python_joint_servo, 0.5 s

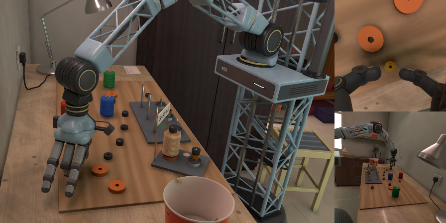R joints -6 61 11 67 -12 53 -31, 892 182 37, 1 1 -100, 65 76 1, 32, tips 0 -29 158, 30 123 159, 0 27 160, -30 124 157. Torso joints 527. Camera 1171 1009 623, -52 -75 -41, -85 52 11
arm.servo_j([-0.113, 1.060, 0.191, 1.164, -0.204, 0.927, -0.535])
arm.gripper.move(0.032)
arm.move_thumb(0.000, -0.029, 0.158)
arm.move_index(0.030, 0.123, 0.159)
arm.move_middle(0.000, 0.027, 0.160)
arm.move_ring(-0.030, 0.124, 0.157)
torso.move(0.527)

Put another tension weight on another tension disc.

arm.servo_j([-0.118, 1.084, 0.187, 1.165, -0.207, 0.901, -0.530])
arm.move_thumb(0.000, -0.028, 0.158)
arm.move_index(0.030, 0.125, 0.157)
arm.move_middle(0.000, 0.026, 0.160)
